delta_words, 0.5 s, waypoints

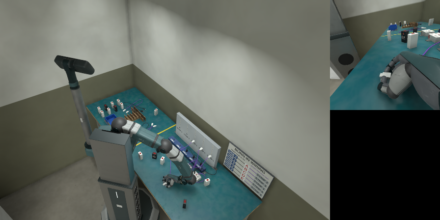R 12 1619 1006, -69 64 -34, -44 0 90, 4, tips 18 35 105, 18 62 107, 7 45 63. Base. Camera 1617, 1 65 76, 100 -1 0

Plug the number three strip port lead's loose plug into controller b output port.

R down 2 tipaway 0 open 6t499495501i500502500m499499513 B500500500
